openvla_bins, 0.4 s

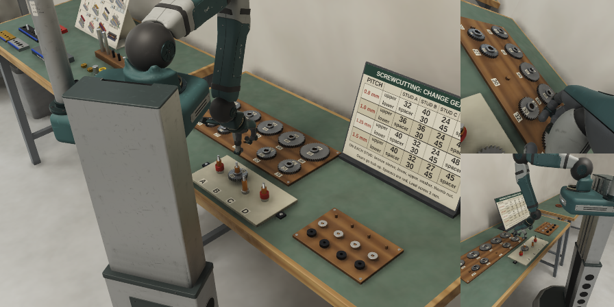R 50 -14 1939, 9 82 56, 57 -50 65, 23, tips 17 21 107, 17 73 108, 6 44 74. Base. Camera 1173, -9 -82 -56

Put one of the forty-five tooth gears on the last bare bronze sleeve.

179 101 176 134 134 128 60 128 128 128 128 128 128 128 128 128 128 128 128
